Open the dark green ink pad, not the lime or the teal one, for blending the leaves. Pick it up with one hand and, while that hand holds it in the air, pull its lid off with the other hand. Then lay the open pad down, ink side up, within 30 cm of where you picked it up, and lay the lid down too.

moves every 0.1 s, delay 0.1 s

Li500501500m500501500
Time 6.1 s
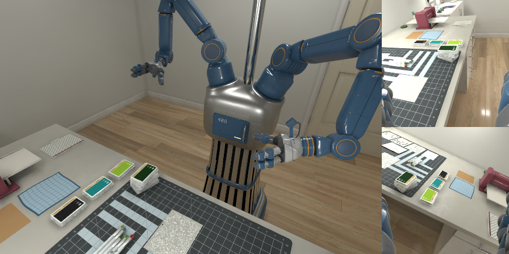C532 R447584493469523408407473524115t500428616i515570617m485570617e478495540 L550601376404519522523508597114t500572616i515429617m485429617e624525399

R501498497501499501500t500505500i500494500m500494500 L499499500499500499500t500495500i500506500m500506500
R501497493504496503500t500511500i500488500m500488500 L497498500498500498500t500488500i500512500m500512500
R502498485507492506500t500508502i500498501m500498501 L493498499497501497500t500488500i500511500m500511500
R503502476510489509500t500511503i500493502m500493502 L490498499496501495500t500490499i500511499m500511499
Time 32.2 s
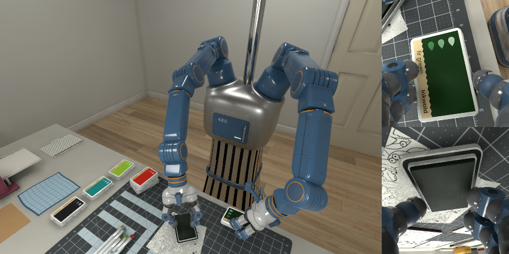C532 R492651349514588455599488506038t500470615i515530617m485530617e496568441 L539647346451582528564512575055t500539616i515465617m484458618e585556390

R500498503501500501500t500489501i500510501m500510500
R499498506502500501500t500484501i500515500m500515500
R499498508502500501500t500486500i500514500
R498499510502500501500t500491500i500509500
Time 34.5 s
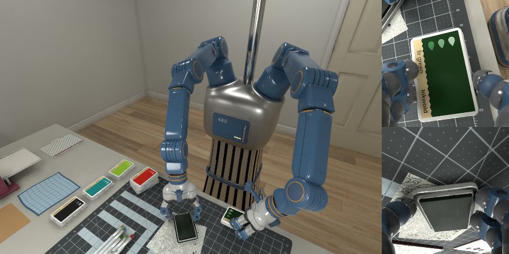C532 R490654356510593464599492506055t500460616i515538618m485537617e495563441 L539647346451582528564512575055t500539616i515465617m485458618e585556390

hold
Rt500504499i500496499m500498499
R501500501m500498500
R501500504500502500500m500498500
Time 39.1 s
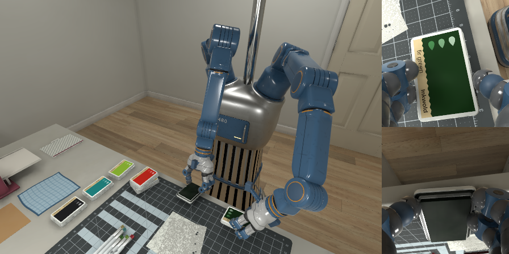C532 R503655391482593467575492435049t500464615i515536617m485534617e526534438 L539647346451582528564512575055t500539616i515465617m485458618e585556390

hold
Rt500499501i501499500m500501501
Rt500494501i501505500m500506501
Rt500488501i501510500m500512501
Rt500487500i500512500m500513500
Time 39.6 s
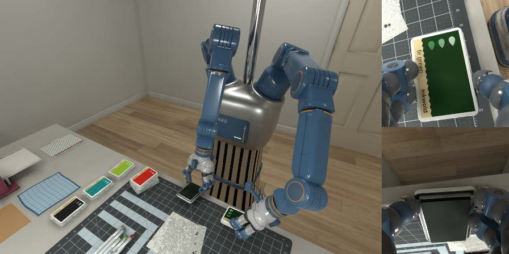C532 R503656391482593467576492435057t500459616i515539618m485539618e526534438 L539647346451582528564512575055t500539616i515465617m485458618e585556390

Rt500489500
Rt500494500
Rt500498500
hold
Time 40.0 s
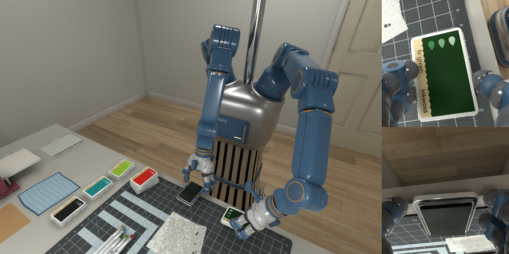C532 R503656391482593467576492435076t500450616i515548618m485548617e526535438 L539647346451582528564512575055t500539616i515465617m485458618e585556390

R501500500498500501500
R501500500496501502500
R501499501494503503500
R501498500492504505500e519503500
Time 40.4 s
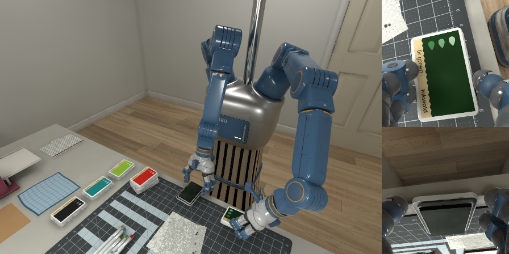C532 R504656391479590463574490434076t500450616i515548617m485548617e529535438 L539647346451582528564512575055t500539616i515465617m485458618e585556390

R501499500491504506500
R501500501490504507500
R501500501492503505500
R500502499496501502500
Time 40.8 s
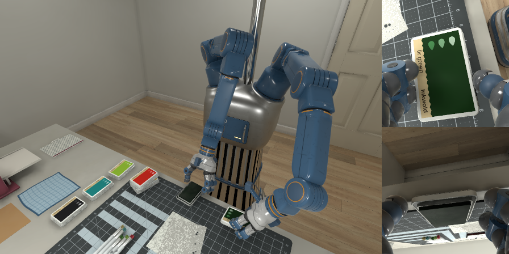C532 R504656391469582453571488431076t500450616i515548617m485548617e539538438 L539647346451582528564512575055t500539616i515465617m485458618e585556390

R499504499
R499503499
hold
hold
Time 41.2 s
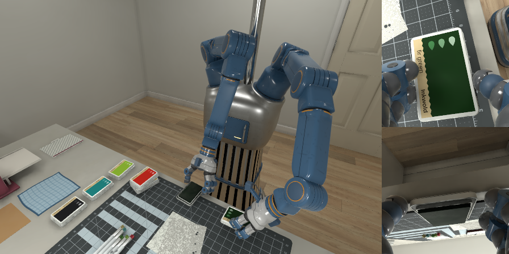C532 R504656391469582452572487432076t500450616i515548617m485548617e538539437 L539647346451582528564512575055t500539616i515465617m485458618e585556390

Rt500505500i500495500m500494500
Rt500511500m500490500
R499502500t500510500i500494501m500495500
Rt500505500m500495500
Rt500503500m500496500
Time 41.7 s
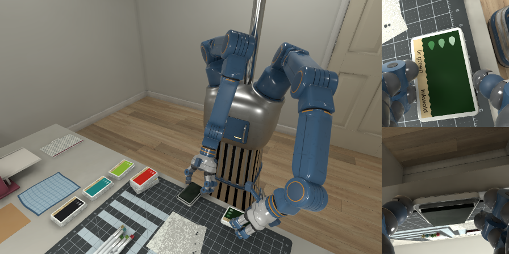C532 R504656391469582451572486432064t500458616i515547617m485542618e538539437 L539647346451582528564512575055t500539616i515465617m485458618e585556390

hold
R498502500501501501500
hold
Ri500495500
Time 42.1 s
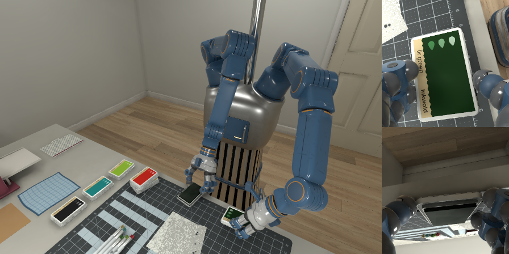C532 R504656391469582451572486432061t500459616i515546618m485539618e538539437 L539647346451582528564512575055t500539616i515465617m485458618e585556390

Rt500505499i500497500m500497500
Rt500513497i500490499m500490498
Rt500519494i500484498m500485496
Rt500514495i500484498m500488497
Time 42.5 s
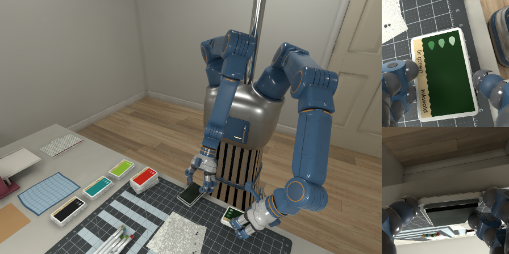C532 R504656391469582451572486432055t500464615i515547617m485536617e538539437 L539647346451582528564512575055t500539616i515465617m485458618e585556390

Rt500511497i500487498m500489497
Rt500507499i500489499m500492498
Rt500505499i500491499m500493498
Rt500503500i500493500m500495499
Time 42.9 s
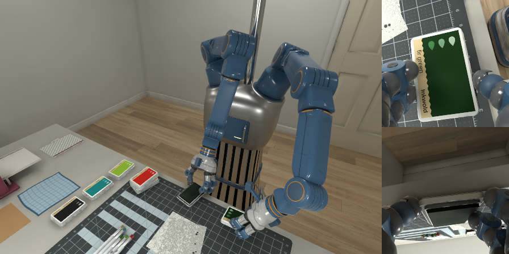C532 R504656391469582451572486432055t500464616i515547617m485537618e538539437 L539647346451582528564512575055t500539616i515465617m485458618e585556390

Rt500503500i500494500m500496499
Rt500502500
Ri500495500m501497499
R499499500t500502499m501498499
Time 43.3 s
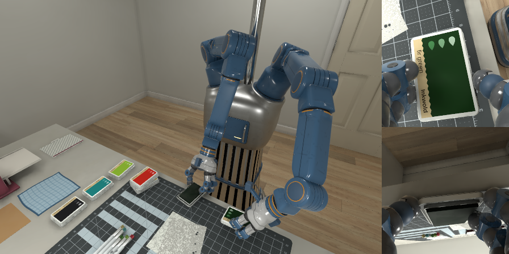C532 R504656391469582451572487432056t500463616i515547617m485536617e538539437 L539647346451582528564512575055t500539616i515465617m485458618e585556390

R499496500
R499492500
R500490501t500504500i499494500m500497500
R501491501t500505499i499493499m500496499
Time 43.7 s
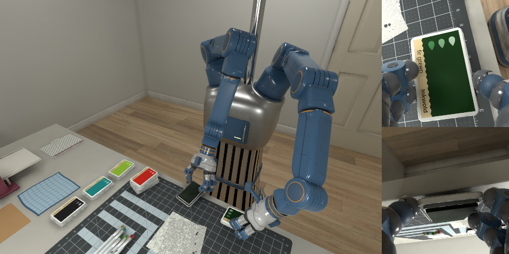C532 R504654391468582452571487431056t500462616i515546617m486536617e539537438 L539647346451582528564512575055t500539616i515465617m485458618e585556390

R500494500t500506499i499492500
R500497500t500505499i499494500m499497500
Rt500503499i499495500m499500500
Rt500502500i499495500
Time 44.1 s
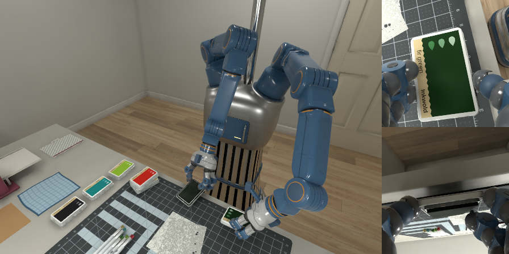C532 R504652391468582452571488431054t500463616i515546618m485533617e539536439 L539647346451582528564512575055t500539616i515465617m485458618e585556390

Rt500501500i499496500m500502501
R498499500t500501500
R495498499t500501500i499497500
R491497497m500502500
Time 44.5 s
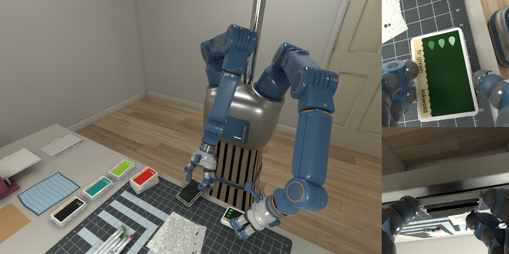C532 R503652391468582452571488431055t500463616i515546618m485534617e539535439 L539647346451582528564512575055t500539616i515465617m485458618e585556390

R487497496t500501500
R485498495 L500501500
R485499495 L500503500
R485501495i500496500m500499500 L501505500501500500500
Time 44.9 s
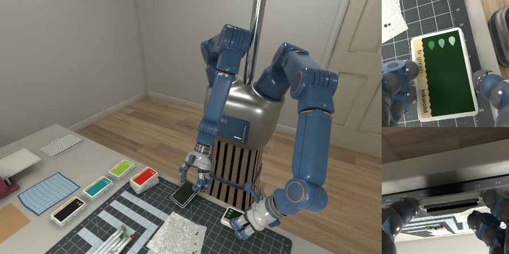C532 R496651389468582452571488431056t500462616i515546618m485536617e533535438 L539648346451582528564512575055t500539616i515465617m485458618e585557390

R485504495t500502499i500495499 L501508500
R489506497t500503499 L500510500m500508499
R494506498i499496500 L500510500
R498505500t500502500 L500509501501499500500
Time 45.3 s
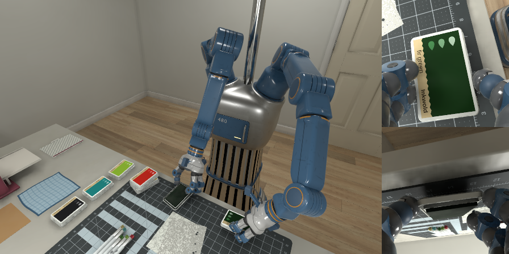C532 R491653387468582452571488431055t500462616i515546617m485535617e528538437 L539652346451582529565511576055t500539616i515465617m484459618e585562390

R500504501i499497500 L500506500
R500502500 L500504500
R500502500 L501503500
Rt500501500m500501500 L500502500
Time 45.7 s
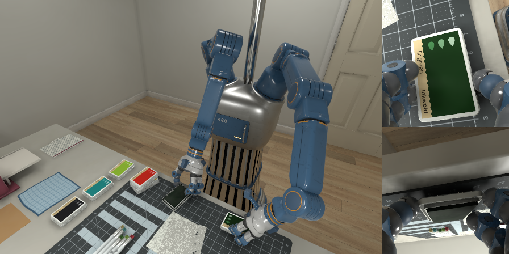C532 R491654387468582452571488431054t500463616i515545617m485535617e528539437 L539654346451582529564511576055t500539616i515465617m484459618e585565390

Rt500497500i500493500m500503500 L500501500
Ri501494500
Rt500497500m500503500
Rt500497500i501497500
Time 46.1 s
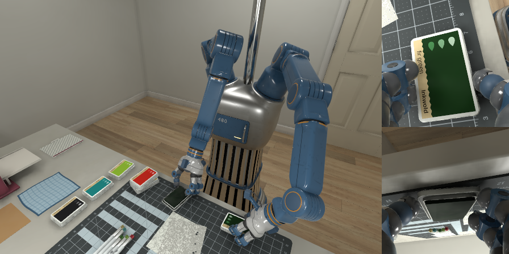C532 R491654387468582452571488431054t500462616i515540617m485537617e529539437 L539654346451582530564511576055t500539616i515465617m484459618e585566390

Rt500497500i501497500
Rt500491500i501503500m500506500 Lt500498500m501503500
Rt500484500i501511500m500511500 Lt500501500m500501500
Rt500480499i501515499m500512500 Li500499500m500499500
Rt500481499i500511500 Lt500502500i500498500m500499500
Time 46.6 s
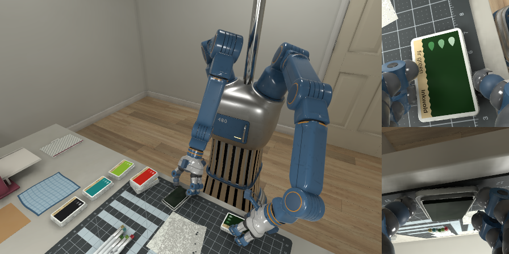C532 R491654387468582452572488431067t500454616i516544618m485544618e529539437 L539654346451582530564511576056t500540616i515465617m484458618e585566390

Rt500485499i500505500 Lt500503500i500497500m500498500
Rt500490499 Lt500504500i500496500m500497500
Rt500494499 Lt500511500i500489500m500491499
Rt500499500 Lt500513500i500489500m501492500
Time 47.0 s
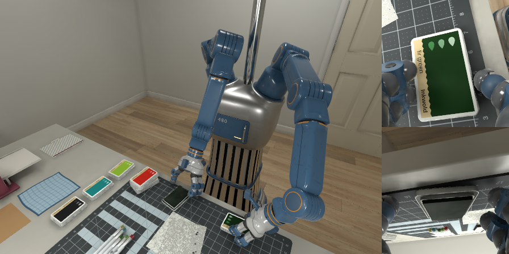C532 R491655387468582453572488431089t500439615i516551618m485550617e529539437 L539654346451582530564511576060t500542616i515462617m484455618e585566390

Rt500504501 L500501501t500513500i500491500m501496500
Rt500506501 Lt500506500m501500500
Rt500508501 Lt500500501
Rt500509501 Lt500497500
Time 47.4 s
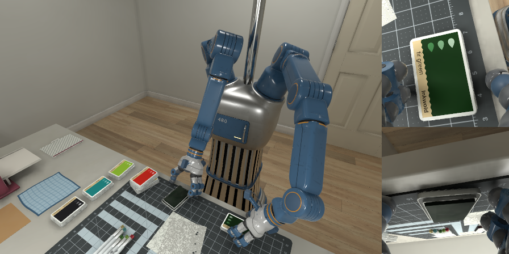C532 R491655387468582453571488431089t500439615i516551618m485550617e529539437 L539655346451582530564511576080t500553616i515452617m485450618e585566390

Rt500509501
Rt500509501
R501496498t500509501 L500496500
R501489498t500509501 L500488500
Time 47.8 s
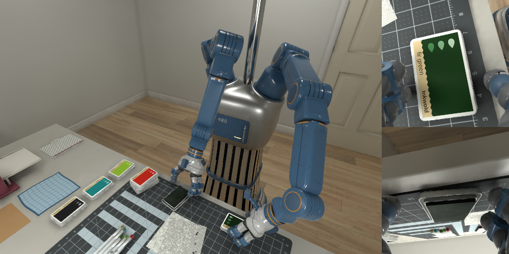C532 R491654387467582453571488431083t500445615i516551618m485550617e529539437 L539655346451582529564511576077t500551616i515452617m485450618e585565390

R500479502501499498500t500503500 L501477502
R501468507504498494500t500499500 L502468506
R502463511506498492500t500497500 L504463511
R503463516507498491500t500497500 L507463515
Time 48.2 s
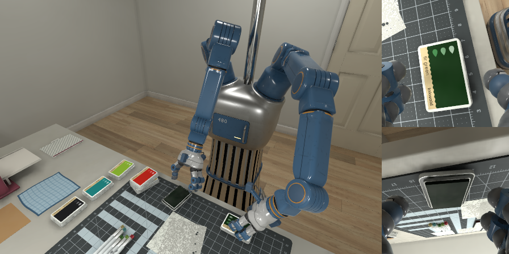C532 R492644389473585455572487432078t500450616i516551618m485550617e522525442 L539643348451582529564511576077t500550616i515452617m485451618e587549390

R506465520507497491500 L510465519e507453508
R506467523507497491500 L511467522
R505473522506498492500 L510473520
R504481517505498494500 L508481515
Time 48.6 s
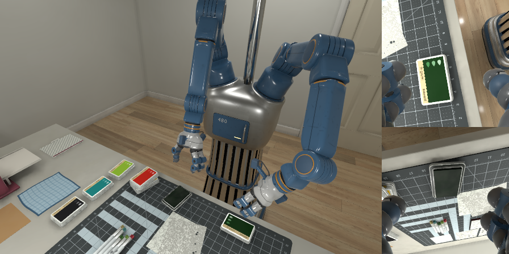C532 R494628397487592463572484433081t500448616i516551618m485550617e512509453 L544628356451582529564511576077t500550616i515452617m485451618e591530394

R503490510503499497500 L505490509
R502496504 L502496504
hold
hold
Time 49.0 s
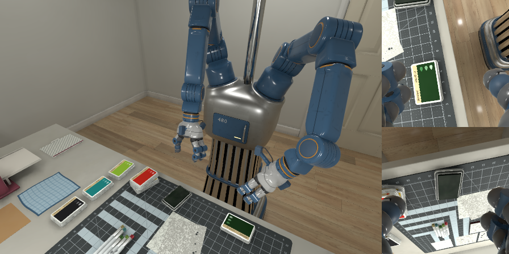C532 R495625401491594466572483433081t500448616i516551618m485550617e510506456 L546625360451582529564511576077t500550616i515452617m485451618e592526396

hold
hold
hold
hold
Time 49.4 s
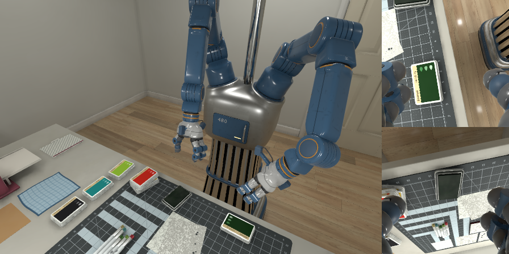C532 R495625401491594466572483433081t500448616i516551618m485550617e510506456 L545625360451582529564511576077t500550616i515452617m485451618e592526396

hold
hold
hold
hold
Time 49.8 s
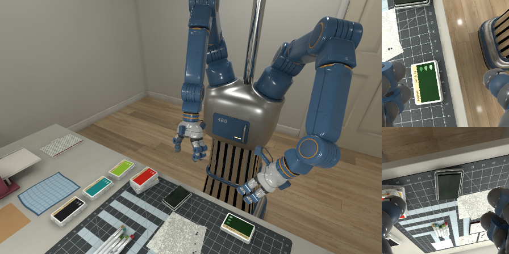C532 R495625401491594466572483433081t500448616i516551618m485550617e510506456 L545625360451582529564511576077t500550616i515452617m485451618e592526396

done
